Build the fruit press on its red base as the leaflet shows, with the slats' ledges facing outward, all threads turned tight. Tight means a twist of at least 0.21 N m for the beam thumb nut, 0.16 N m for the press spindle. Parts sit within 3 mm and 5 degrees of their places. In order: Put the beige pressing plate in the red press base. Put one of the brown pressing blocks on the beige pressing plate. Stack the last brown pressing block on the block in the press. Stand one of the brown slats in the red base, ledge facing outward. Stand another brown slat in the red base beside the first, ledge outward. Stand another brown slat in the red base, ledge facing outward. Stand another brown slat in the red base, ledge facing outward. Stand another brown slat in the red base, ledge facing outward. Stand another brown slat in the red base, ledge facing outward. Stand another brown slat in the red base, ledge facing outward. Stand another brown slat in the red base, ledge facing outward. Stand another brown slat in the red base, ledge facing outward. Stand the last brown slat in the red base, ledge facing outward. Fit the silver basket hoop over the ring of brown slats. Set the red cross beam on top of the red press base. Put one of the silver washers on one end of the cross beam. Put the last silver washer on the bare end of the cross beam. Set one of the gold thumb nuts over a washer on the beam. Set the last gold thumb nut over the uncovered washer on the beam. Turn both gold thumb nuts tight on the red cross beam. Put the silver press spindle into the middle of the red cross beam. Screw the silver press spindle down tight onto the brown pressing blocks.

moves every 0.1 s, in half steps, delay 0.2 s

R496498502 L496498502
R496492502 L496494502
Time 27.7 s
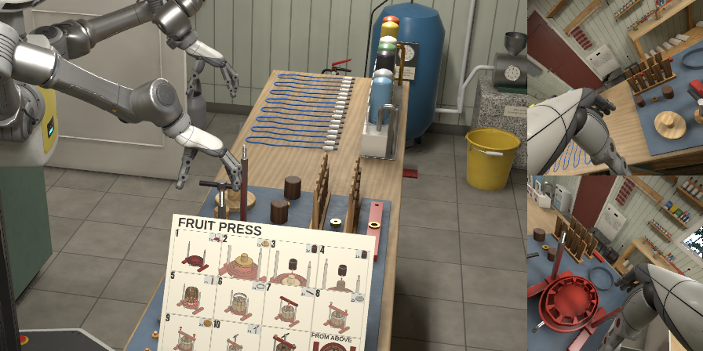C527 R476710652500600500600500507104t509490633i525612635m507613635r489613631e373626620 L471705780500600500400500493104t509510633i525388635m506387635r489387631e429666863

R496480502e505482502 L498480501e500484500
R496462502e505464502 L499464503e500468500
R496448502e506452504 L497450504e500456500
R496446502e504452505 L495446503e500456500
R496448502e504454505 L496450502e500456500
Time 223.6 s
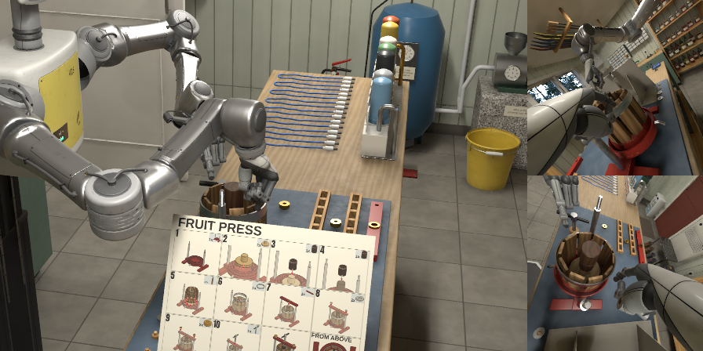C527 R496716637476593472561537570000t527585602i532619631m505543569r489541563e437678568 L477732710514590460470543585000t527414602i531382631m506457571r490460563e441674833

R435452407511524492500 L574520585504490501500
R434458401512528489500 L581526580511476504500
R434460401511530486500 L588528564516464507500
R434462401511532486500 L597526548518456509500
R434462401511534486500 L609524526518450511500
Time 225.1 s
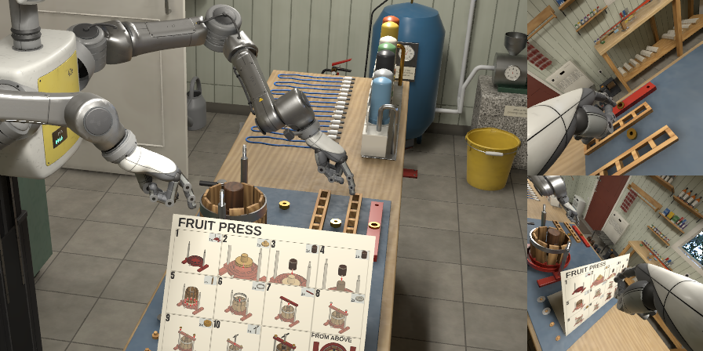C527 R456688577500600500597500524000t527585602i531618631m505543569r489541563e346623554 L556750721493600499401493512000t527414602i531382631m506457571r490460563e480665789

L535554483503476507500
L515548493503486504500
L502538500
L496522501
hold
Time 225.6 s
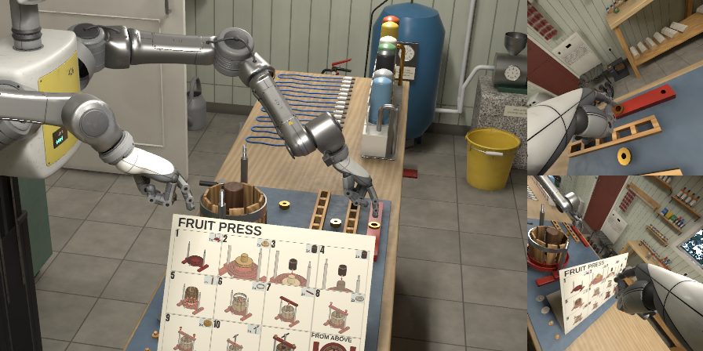C527 R456688577500600500597500524000t527585602i531618631m505543569r489541563e346622554 L565763716485599499401485493000t527414602i531382631m506457571r490460563e485674772

L498500500500500498500
hold
hold
hold
R497498505 L497498505
R497498507 L497498507
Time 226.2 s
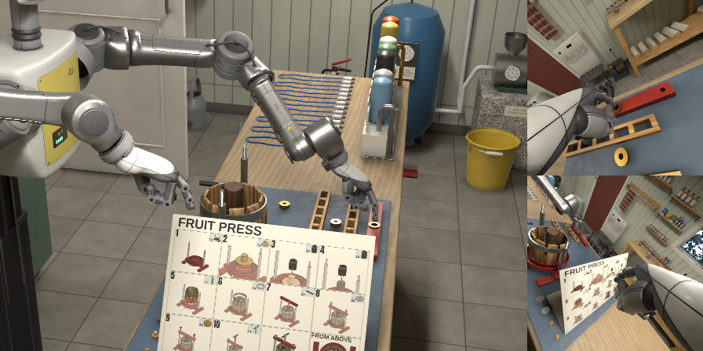C527 R456688577500600500597500524000t527585602i531618631m505543569r489541563e346623554 L565764716486599499401486493000t527414602i531382631m506457571r490460563e485675772

R497498507
hold
hold
hold
L498502502
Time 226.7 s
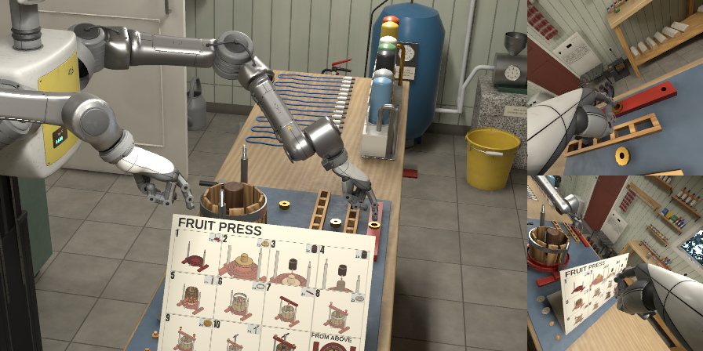C527 R456688577500600500597500524000t527585602i531618631m505543569r489541563e346623554 L565764717486599499401486493000t527414602i531382631m506457571r490460563e485675772

L498506502
L498510502
L498510502
L498510502
L498508502
L498510500
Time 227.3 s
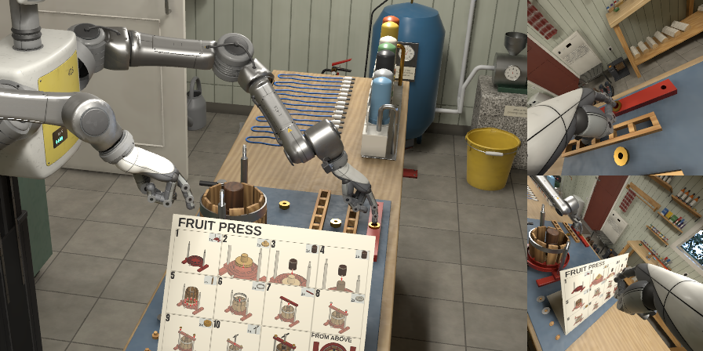C527 R456688577500600500597500524000t527585602i531618631m505543569r489541563e346623554 L566766717486599499401486493000t527414602i531382631m506457571r490460563e485677771

L498510500
hold
L496502503
hold
hold
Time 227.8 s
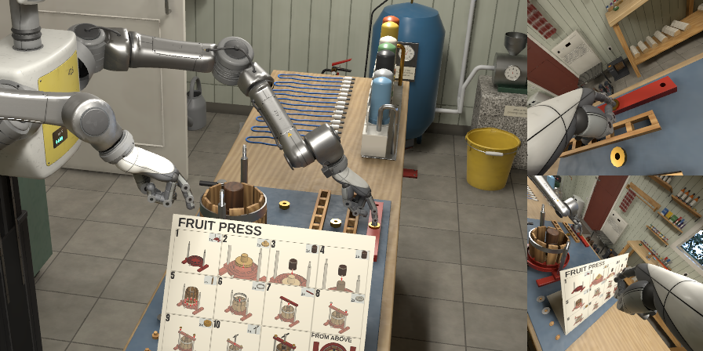C527 R456688577500600500597500524000t527585602i531618631m505543569r489541563e346623554 L566769716486599499401486493000t527414602i531382631m506457571r490460563e485679771

L496498491
L493498477
L490498459
L487496443i503500500e510504455
L485496434e509504449
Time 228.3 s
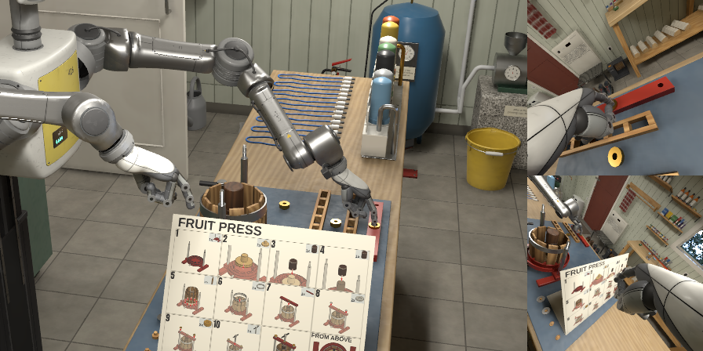C527 R456688577500600500597500524000t527585602i531618631m505543569r489541563e346623554 L565769714486599499401486492000t527414602i528381631m506457571r490460563e485680768

L485496432i504501501e506506448
L485496432e504506446
L483498436i504501501
L485498446i504501500
L487498456i504501500
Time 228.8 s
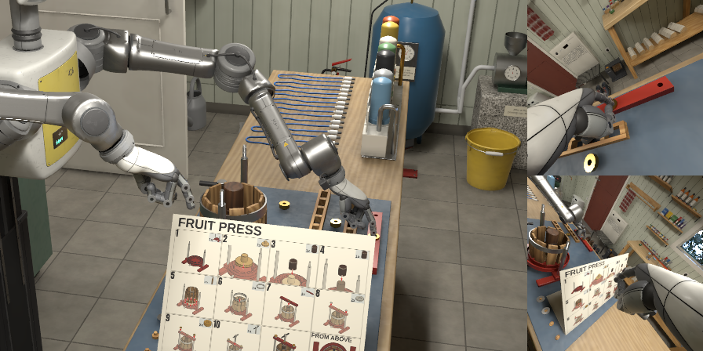C527 R456688577500600500597500524000t527585602i531618631m505543569r489541563e346623554 L562769697486599499401486492000t527414602i530380631m506457571r490460563e487680756

L491498465i504502500
L493498473
L495494487
L497490496
L498480500i502502501
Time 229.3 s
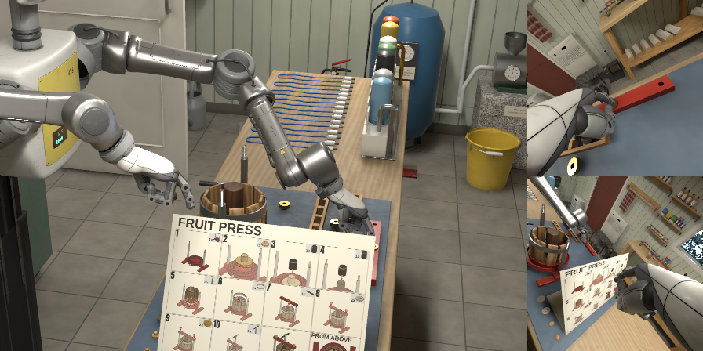C527 R456688577500600500597500524000t527585602i531618631m505543569r489541563e346623554 L560769688486599499401486492000t527414602i532381631m506457571r490460563e487681751

L496470503i501502501
L496464503
L497468505i498500500
L498480502i498499499
L498492502
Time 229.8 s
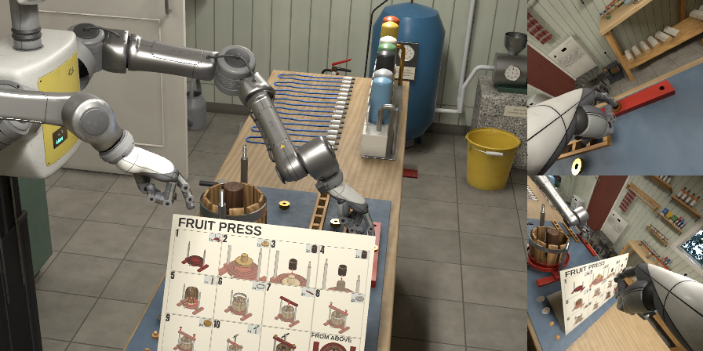C527 R456688577500600500597500524000t527585602i531618631m505543569r489541563e346623554 L560763687487599499401486493000t527414602i534383632m506457571r490460563e487677753

hold
Li499499500
hold
Lt498507508i499500501m500501503
Lt493528524i497503502m500498525r500499501
Lt486568534i496505503m500472554r500499504
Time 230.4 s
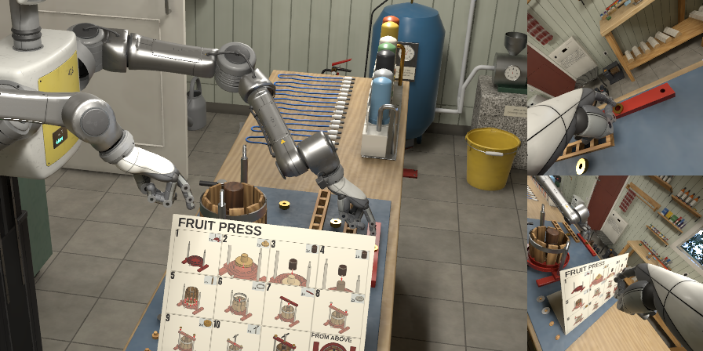C527 R456688577500600500597500524000t527585602i531618631m505543569r489541563e346623554 L560761688486599499401486493000t527414602i531381631m506457571r490460563e487677753

Lt484581525i495506503m501438559r500499505
Lt489562510i497504502m501439539r500499505
Lt494538497m501458511r500498504
Lt497518497m501480501r500498503
Lt499510497
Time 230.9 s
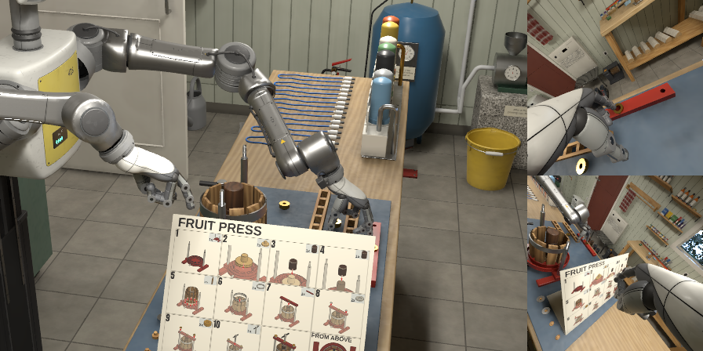C527 R456688577500600500597500524000t527585602i531618631m505543569r489541563e346623554 L560761688486599499401486493087t511497636i526387635m506401635r490458569e487677753

Lt499504499m500494500
hold
hold
L515496501499506496500t501495501i500504501m500502500e501502485
L532498498500512492500t501492501i500508501m500506500e499508476
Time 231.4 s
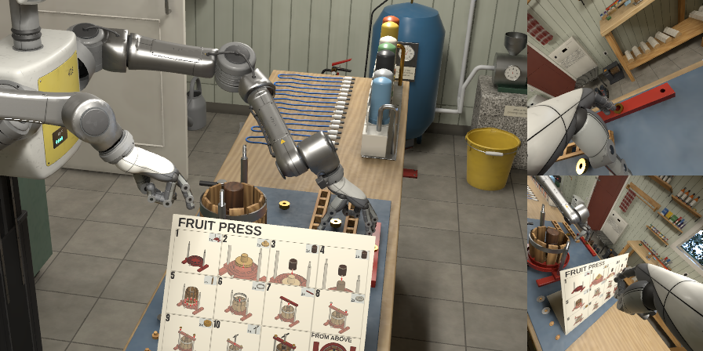C527 R456688577500600500597500524000t527585602i531618631m505543569r489541563e346623554 L560761688486599499401486493104t509510633i526387635m507388635r490457571e487677753

L550500496502522487500t502489500i500510500m500509500e496520470
L558504495499528484500t502489500i500511500m500510500e496526468
L556510495499528484500t502490500i500510500m500511500
L544514496497522486500t502490500i500510500m500511500
L526518499498512490500t502490500i500511500m500511500
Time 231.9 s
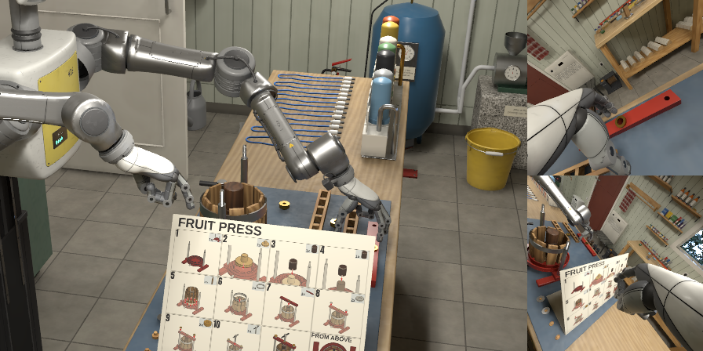C527 R456688577500600500597500524000t527585602i531618631m505543569r489541563e346623554 L572762686495600500401495510082t511497634i525400635m507398635r490457571e487681746

L511518502t501496500i500504500m500510500
L500512502t501496500i500504500m500505500
L499504504t500499500i500501500m501500500
Lt501489499i500506499m500503499r500500499
Lt500500501i500501500m500501500r499500500
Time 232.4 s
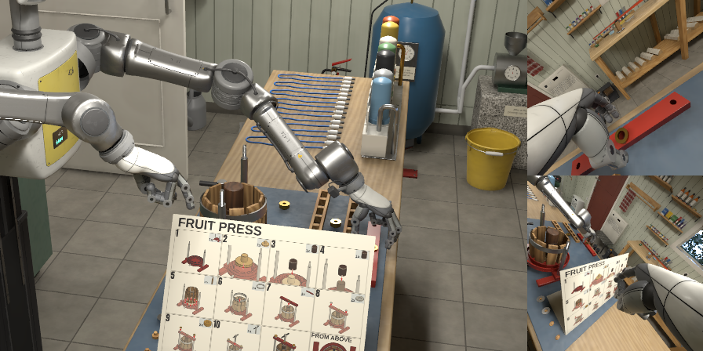C527 R456688577500600500597500524000t527585602i531618631m505543569r489541563e346623554 L577766685500600500402500518060t512487634i525411636m507412635r490457571e486685743

L496500503t500498500i500503500m500504500
L494508503t500498500i500502500m500501500
L494518503t501484498i500508499m500506499r500500498
L496524503t500499500i500501500m500502500r501500500
L496522503t500493499i500504500m500505500r501500500
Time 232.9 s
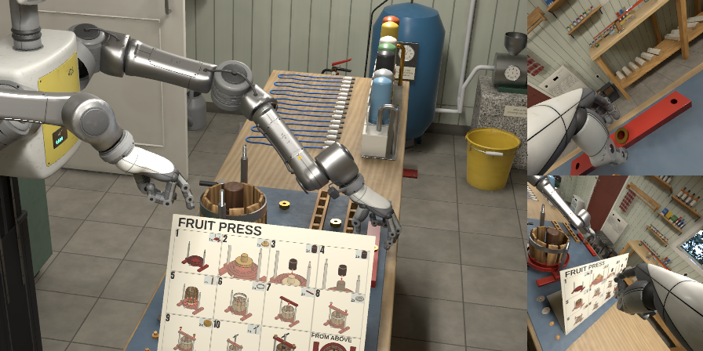C527 R456688577500600500597500524000t527585602i531618631m505543569r489541563e346623554 L577768685500600500402500518051t513482634i525416635m507414635r489457571e485687742

L496518503t499508501i500497501m500499501r500500501
L496514503r500500501
hold
L496500503
L496498503500500500500
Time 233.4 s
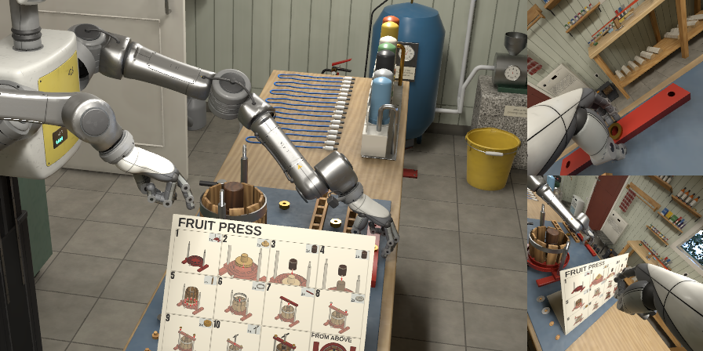C527 R456688577500600500597500524000t527585602i531618631m505543569r489541563e346623554 L577774685500600500402500518048t513481634i525417636m507417635r489457571e484691739

hold
hold
L495496505
hold
Lt501495500i500504500m500504500
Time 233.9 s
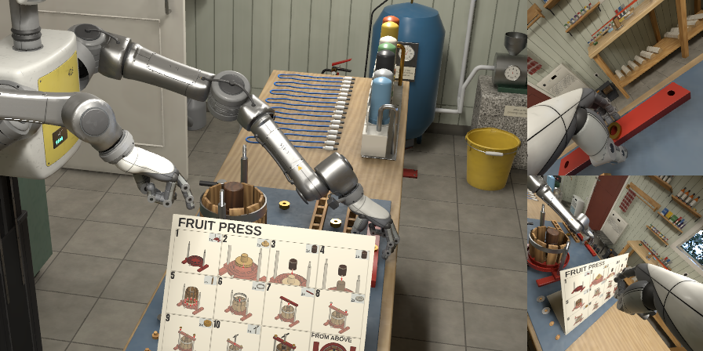C527 R456688577500600500597500524000t527585602i531618631m505543569r489541563e346623554 L578774685500600500402500518050t513482634i525416636m507416635r489457571e484691739

Lt501492500i500508500m500507500
Lt502489500i500511500m500510500
Lt502489500i500511500m500511500
Lt502489500i500511500m500511500
Lt500494499i500505499m500503499
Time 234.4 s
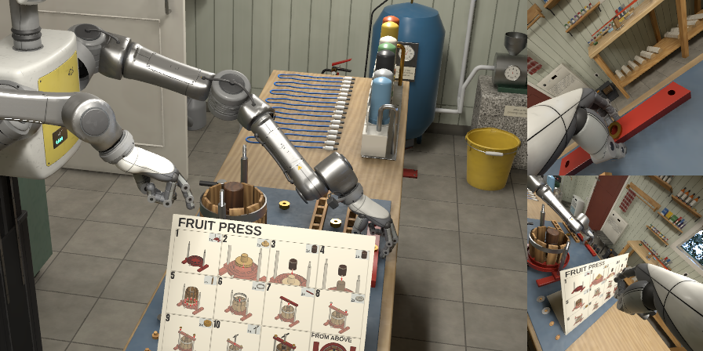C527 R456688577500600500597500524000t527585602i531618631m505543569r489541563e346623554 L577774686500600500402500518033t515474634i526425636m507424635r489457571e484691739

Lt502478493i498512496m499509496r500500497
Lt504463485i497518493m499516492
L494486501500502500500t505459482i497521492m499519491r500500497
L494464501500504500500t505458482i497524492m499521491r500500497
L489432496500518500500t505459482r500500497
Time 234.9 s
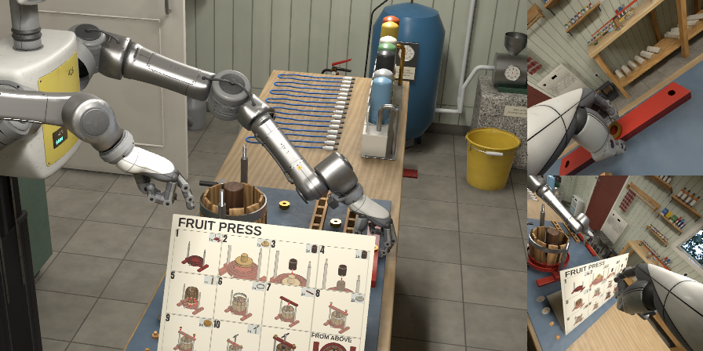C527 R456688577500600500597500524000t527585602i531618631m505543569r489541563e346623554 L577774686500600500402500518028t515471634i526427636m507427635r489457569e484691740

L479400486500538500500t505459482r500500497e517424544
L461378479498556500500t505459481i497524491r500500497e518406551
L448372475498570500500t505459481r500499497e512406551
L440376477498580500500t505459481r500499497e505420546
L436388476498586500500t505459482r500499497e501444535
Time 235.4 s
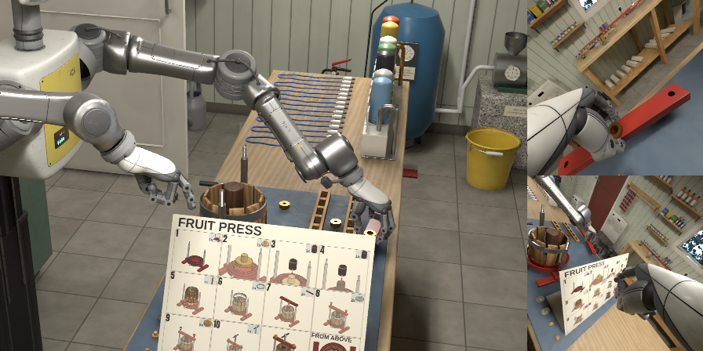C527 R456688577500600500597500524000t527585602i531618631m505543569r489541563e345623554 L572755682500600501412499547028t515471634i526427636m506427636r489456564e488673753

L435394478498588500500t505459482r500499498e500468522
L431400481498588500500t505459482e498486511
L428406486498590500500t505458482r500498499e499494496
L424412486498590502500t505458482e503496475
L422414487500588502500t504458482e505492460
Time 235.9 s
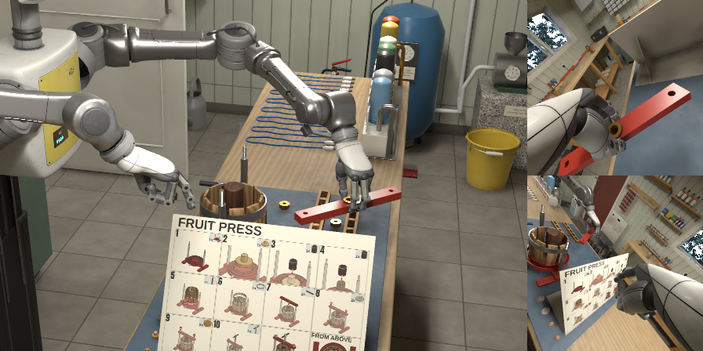C527 R457688577500600500597500524000t527585602i531618631m505543569r489541563e346622554 L556731676501600501469500595028t515471634i526428636m506427636r489455561e487664761

L420418487500588502500t504459482e503488451
L417422492498590502500t504459482e502484447
L415424494498590502500t504458482e503478440
L409430495500588502500t504458482e498474445
L404432496500588502500t504458482e496474450
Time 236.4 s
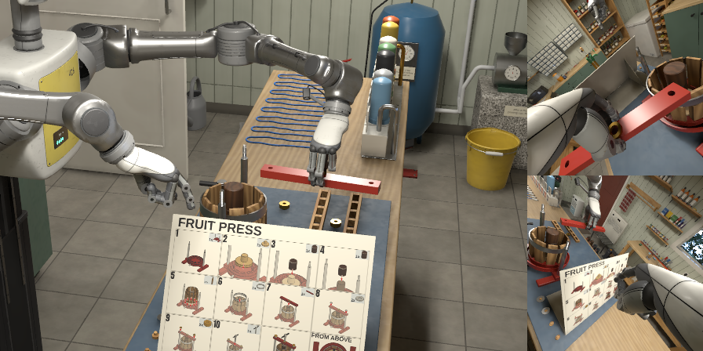C527 R456688577500600500597500524000t527585602i531618631m505543569r489541563e346623554 L537713673501600500547500588028t515471634i526428636m506427636r489453560e488660753

L396434498500588502500t504458482e497474456
L390440499500588502500t504459482e497476462
L386450502500584502500t504458482e498482470
L389462503502574502500t504458482e498488478
L401476505502562502500t504458482e497494484
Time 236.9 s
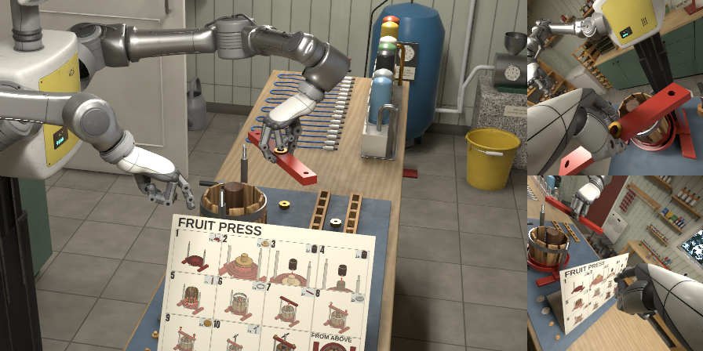C527 R456688577500600500597500524000t527585602i531618631m505543569r489541563e346623554 L511699672501600499596499529028t515471634i526428636m506427636r489453560e487654747

L417496504501548504500t504458482e497486484
L442510503501534504500t504459482e497482484
L468516502500520502500t504458482e499496486
L486512503500510502500t504459482e500508490
L494504503t504458482e500506490
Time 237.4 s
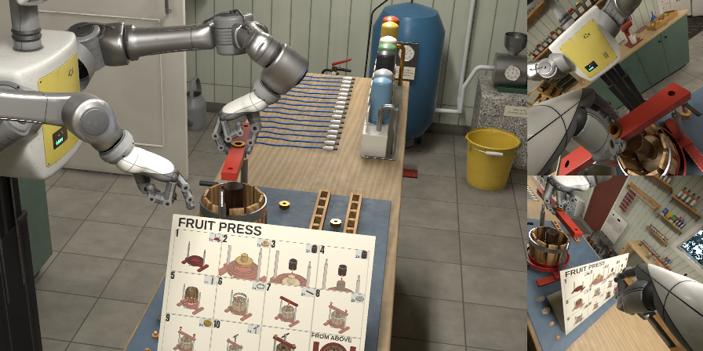C527 R456688577500600500597500524000t527585602i531618631m505543569r489541563e346623554 L491699672501600500599499484028t515471634i526428636m506427636r489453560e487652745

Lt504458482e499502494
Lt504458482
Lt504459482
L494490503t504459482
Lt504459482
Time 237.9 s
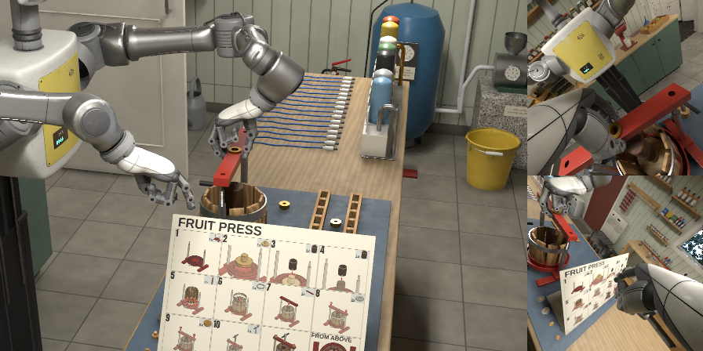C527 R456688577500600500597500524000t527585602i531618631m505543569r489541563e346623554 L490701672500600500598500481028t515471634i526428636m506427636r489453560e487653745

L494490503t504458482
Lt504458482
Lt504459482
L496490503t503459482
Lt503459482
L496492503t503459482
L498504502500500498500t503459482
L498516500502500498500t503459482e500508490
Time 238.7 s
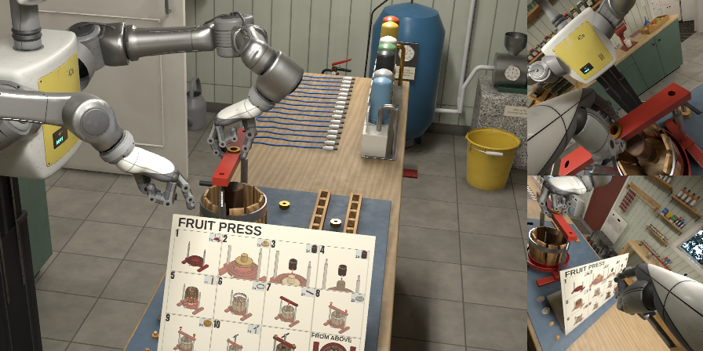C527 R456688577500600500597500524000t527585602i531618631m505543569r489541563e346623554 L490701672500600500598500481028t515471634i526428636m506427636r489453560e487653745

L496512501t503459482e500508490
L496498503t503459482e499500494
Lt503459482e499498496
Lt503459482
Lt503459482
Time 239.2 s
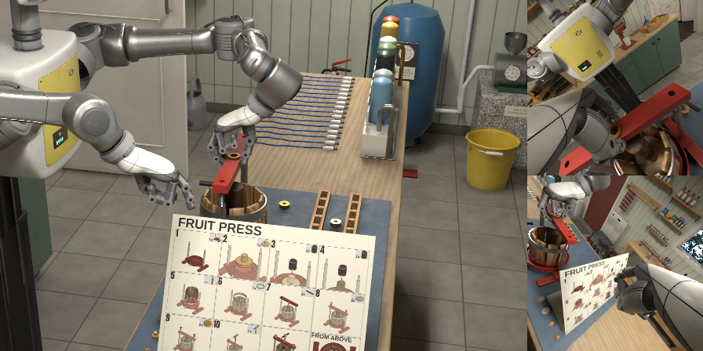C527 R456688577500600500597500524000t527585602i531618631m505543569r489541563e346623554 L490705672501600501598500481028t515471634i526428636m506427636r489453560e487655745

L496492503t503459482
L496494503t503459482
L496498503t503459482
L497500505t503459482
L497502505t503459482
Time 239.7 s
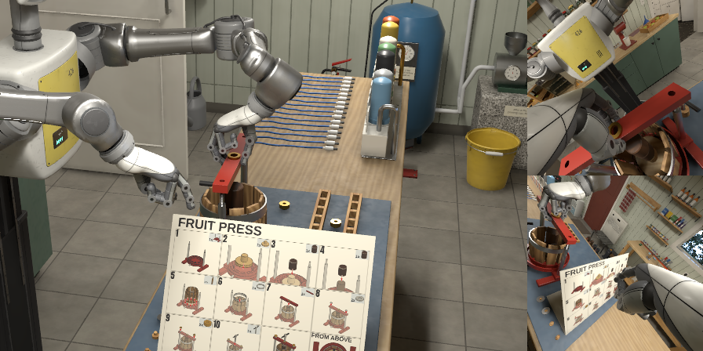C527 R456688577500600500597500524000t527585602i531618631m505543569r489541563e346623554 L490705672501600501598500481028t515471634i526428636m506427636r489453560e487655745

L496502503t503459482
L496502503t503459482
L496502503t503459482
L496502503t503459482e499504496
L496504503t503459482e500502492
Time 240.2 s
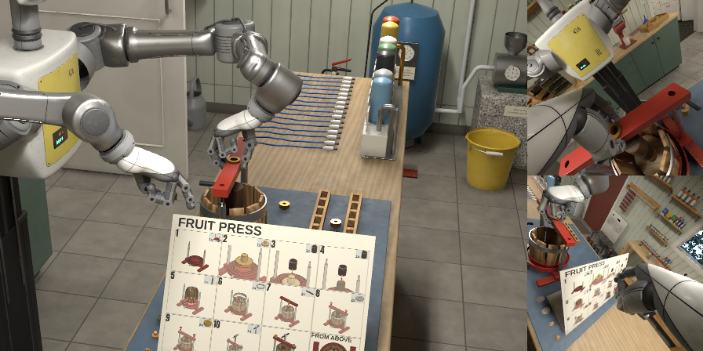C527 R456688577500600500597500524000t527585602i531618631m505543569r489541563e346623554 L490708672501600501598500481028t515471634i526428636m506427636r489453560e487657745

L496502503t503459482i496524491e500504492
L497502505t503459482e501504494
L497502505t503459482i497524491e501504494
L496502503t502459482e500502492
L496502503t502459482e499506496
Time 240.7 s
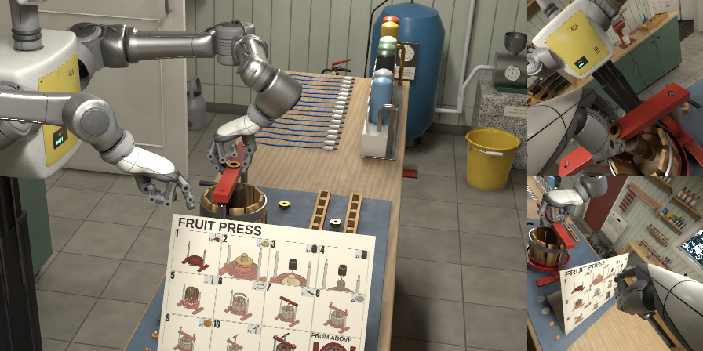C527 R456688577500600500597500524000t527585602i531618631m505543569r489541563e346623554 L490711672501600501598500481028t515471634i524428636m506427636r489453560e488658745

L496502503t502459482e501508494
L496502503t502459482e499506496
L496502503t502459482e500502492
Lt502459482e499504496
Lt502459482
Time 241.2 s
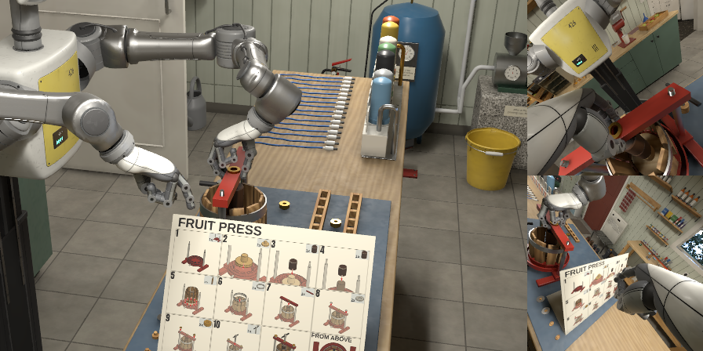C527 R456688577500600500597500524000t527585602i531618631m505543569r489541563e346623554 L490714672501600501598500481028t515471634i526428636m506428635r489453560e488660745

Lt502458482
Lt502458482m500520491
L496492503t502458482
Lt502459482
Lt502459482
Lt502458482
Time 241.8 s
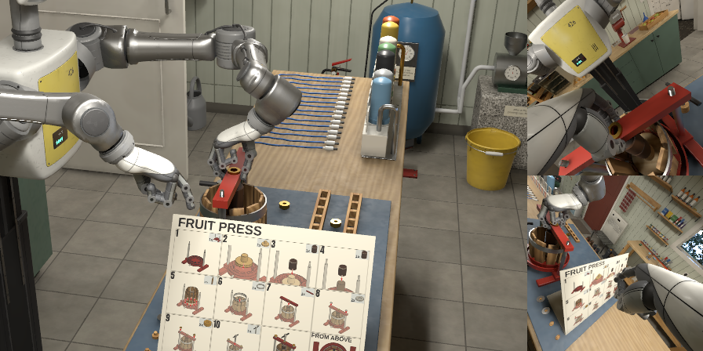C527 R456688577500600500597500524000t527585602i531618631m505543569r489541563e346623554 L490714672501600501598500482028t515471634i526428636m507428635r489453560e488660745

Lt502458482
Lt502458481
Lt502458481
Lt502458482
Lt502460484i496523492m499519492
L496498503t500480494i498511497m499510497
Lt500500499i501500500m499500500
Lt500501500i501499500m500499500
hold
Lt500499500i500499500m500499500
Lt500500499i500498500m500498500
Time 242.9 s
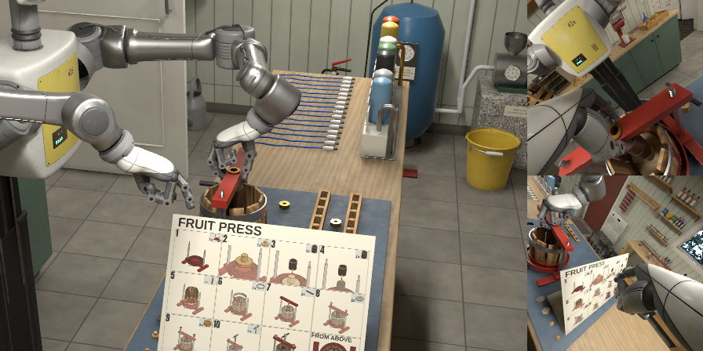C527 R456688577500600500597500524000t527585602i531618631m505543569r489541563e346623554 L490714672501600501598500482032t514475634i526426636m508426636r489453560e488661745

Lt499504499i499495499m500495499r500501501
Lt499507499i499493499m500492499r500502505
Lt499509500i499491500m500490500r500501506
Lt499505500i500494500m499494500r500501506
Lm499498500r500501506
hold
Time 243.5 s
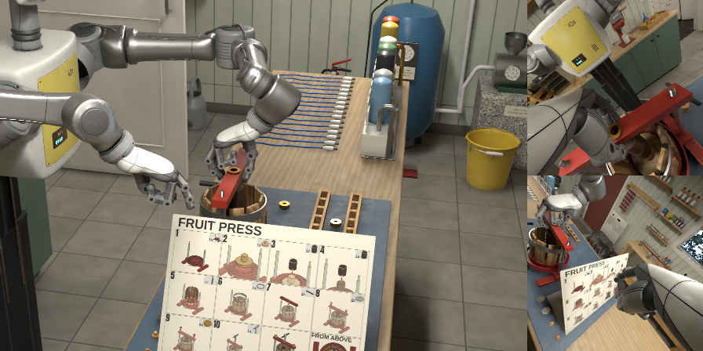C527 R456688577500600500597500524000t527585602i531618631m505543569r489541563e346623554 L490714672501600501598500481049t513482634i525418636m507416635r489455565e488661744

L499486504r500501503
L496464503500498500500t500499500
L476450494500488500500
L448448482500472500500r500500501
L417474473500458500500e498478523
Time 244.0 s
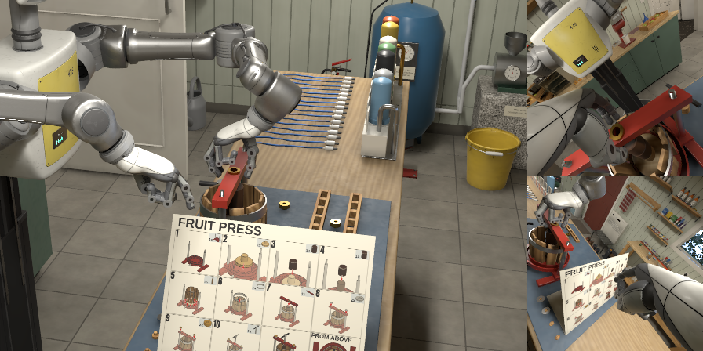C527 R456688577500600500597500524000t527585602i531618631m505543569r489541563e346623554 L489710672501600501599500483051t513482634i526416635m507416635r489456571e488658745

L398512469498448500500e500496533
L398546467498440500500e502510530
L405568463498434500500
L420582455496432503500
L436590443496430503500
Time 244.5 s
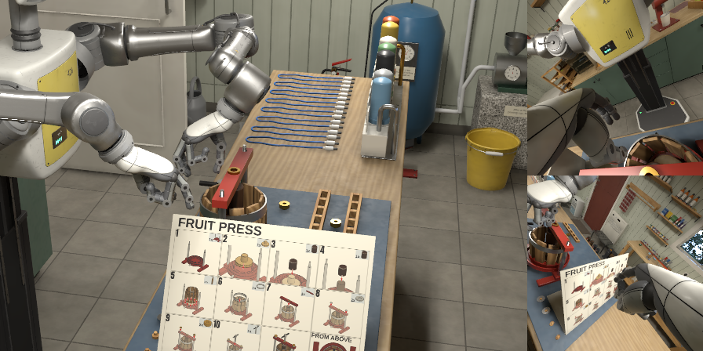C527 R456688577500600500597500524000t527585602i531618631m505543569r489541563e346623554 L467712663502600502596498526050t513482634i526416635m507416635r489456571e488656752

L452594434496428501500
L467596427496426499500e501518461
L483596422494428499500
L491594422494434499500
L498594427494440499500
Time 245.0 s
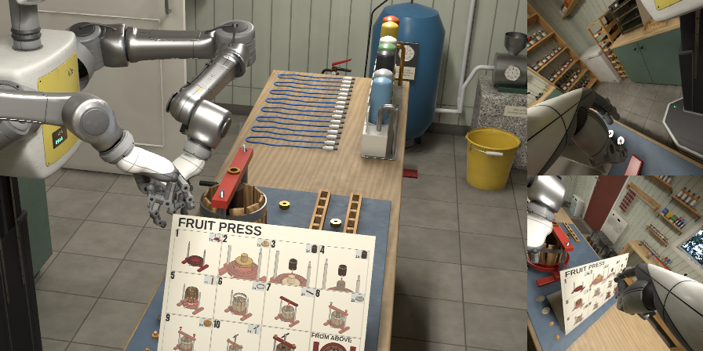C527 R456688577500600500597500524000t527585602i531618631m505543569r489541563e346623554 L455736646500600503561498579050t513482634i526416635m507416635r489456572e488662745

L504592436496446499500
L505586452496454499500
L504576469495466497500
L501562484495478497500
L498546492498486498500
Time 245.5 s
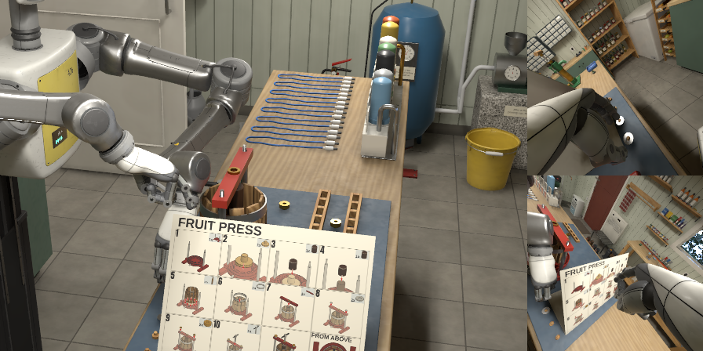C527 R456688577500600500597500524000t527585602i531618631m505543569r489541563e346623554 L456759629499600501517499598050t513482634i526416635m507416635r489456572e483691736

L500528498
hold
hold
hold
hold
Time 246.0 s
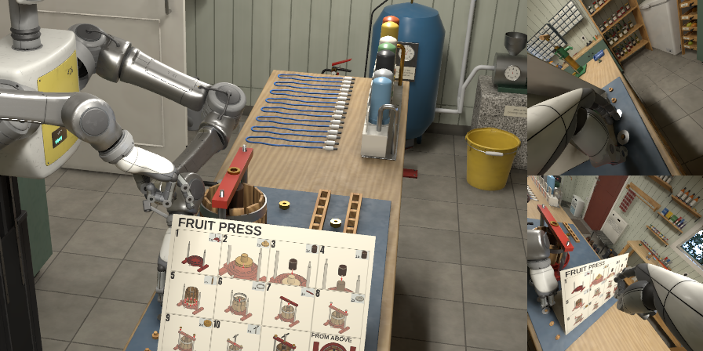C527 R456688577500600500597500524000t527585602i531618631m505543569r489541563e346623554 L456768627500600500509500600050t513482634i526416635m507416635r489456572e481699736

hold
L501500504
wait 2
L498500502500498500500
L498506502t500497500i500504500m500503500
L498514502t501496500i500505500m500505500
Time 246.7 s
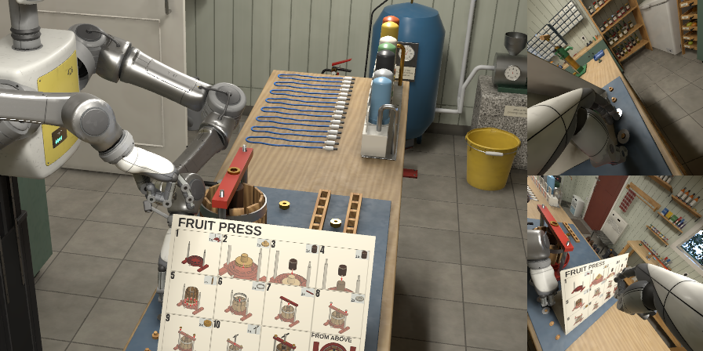C527 R456688577500600500597500524000t527585602i531618631m505543569r489541563e346623554 L456768628500600500509500600050t513482634i526416635m507416635r489456572e481699736

L498518502
L498518502t501496500i500505500m500505500
L498516502i500503500
L498512502t500498500i500501500m500501500
Lt501486497i499507498m500507498r500500498
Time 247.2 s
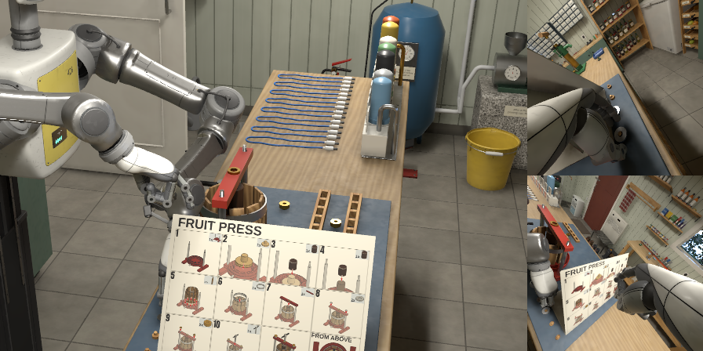C527 R456688577500600500597500524000t527585602i531618631m505543569r489541563e346623554 L456772627500600500508500600039t514477634i526422635m506422635r489456572e479702736

Lt500499500i500501500m500501500r500501500
Lt500493499i500504499m500504499r500500499
Lt499506502i501497501m500497501r500500501
Lt499503501i500499501m500500501
Lt500500501i500502501m500503501
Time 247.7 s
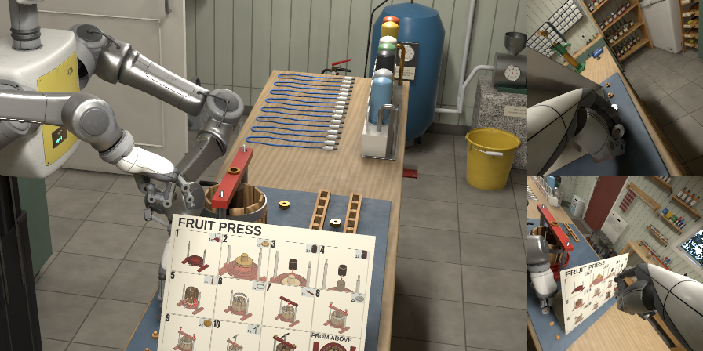C527 R456688577500600500597500524000t527585602i531618631m505543569r489541563e346623554 L456774627500600500508500600028t515471633i526426634m506426634r489457571e479703736

Lt501496500i500504500
Lt501495500i500506500m500505500
Lt501496500i500504500m500504500
Lt501491498i499504499m500504498r500500499
Lt502477492i498511496m500510495r500500497
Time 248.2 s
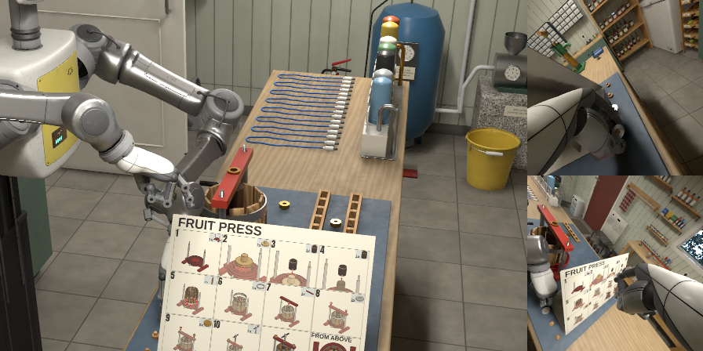C527 R456688577500600500597500524000t527585602i531618631m505543569r489541563e346623554 L456774627500600500508500600023t515470634i526430636m506430635r489456571e479703736

Lt504465485i497517494m499516493
L496494503t503468486i498516494m499514494r500500497
L497476505500502498500t502473489i498515495m500510496r500500497
L498452511500506498500t502472489i498517494m500510496r500500497
L502426530500516500500t501476491i498516495m500509497r500500497
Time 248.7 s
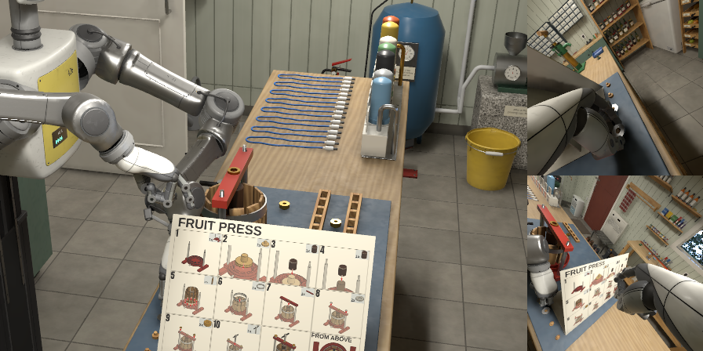C527 R456688577500600500597500524000t527585602i531618631m505543569r489541563e346623554 L457772628500600500509500600016t516465633i525430635m506435633r489456567e480702737

L508408549500526500500t500485495i498514496m500498501r500500497
L513398565500534500500t499487496i498513496m501494503r500499497
L516394572500540502500t499492498i498511497m501493503r500499497
L519394576502544502500t498495499i498510498m501494503
L523396577502546502500t498497499i498509498r500499498
